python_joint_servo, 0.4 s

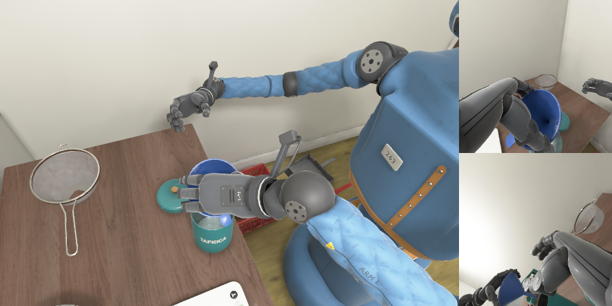R joints 31 47 -7 87 141 -44 16, 613 -320 995, 8 96 26, 100 -8 0, 50, tips 17 13 123, 27 80 124, 6 81 124, -16 80 121. L joints 100 18 -73 82 74 -55 62, 640 -76 1025, -10 -57 -81, -96 26 -7, 96, tips 17 14 121, 29 -109 122, 6 -105 125, -17 -102 121. Torso joints 242. Camera 749 224 1491, -27 -60 -76, -93 37 4
right.servo_j([0.542, 0.819, -0.123, 1.517, 2.467, -0.761, 0.272])
right.gripper.move(0.050)
right.move_thumb(0.017, 0.013, 0.123)
right.move_index(0.027, 0.080, 0.124)
right.move_middle(0.006, 0.081, 0.124)
right.move_ring(-0.016, 0.080, 0.121)
left.servo_j([1.740, 0.306, -1.277, 1.433, 1.290, -0.959, 1.087])
left.gripper.move(0.096)
left.move_thumb(0.017, 0.014, 0.121)
left.move_index(0.029, -0.109, 0.122)
left.move_middle(0.006, -0.105, 0.125)
left.move_ring(-0.017, -0.102, 0.121)
torso.move(0.242)

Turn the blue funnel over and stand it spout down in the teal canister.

right.servo_j([0.543, 0.819, -0.124, 1.518, 2.466, -0.759, 0.272])
right.move_thumb(0.017, 0.014, 0.123)
right.move_index(0.027, 0.081, 0.124)
right.move_middle(0.006, 0.081, 0.125)
right.move_ring(-0.015, 0.080, 0.121)
left.servo_j([1.848, 0.213, -1.344, 1.322, 1.297, -1.125, 0.915])
left.gripper.move(0.089)
left.move_thumb(0.016, 0.004, 0.123)
left.move_index(0.028, -0.098, 0.126)
left.move_middle(0.006, -0.095, 0.126)
left.move_ring(-0.018, -0.101, 0.121)
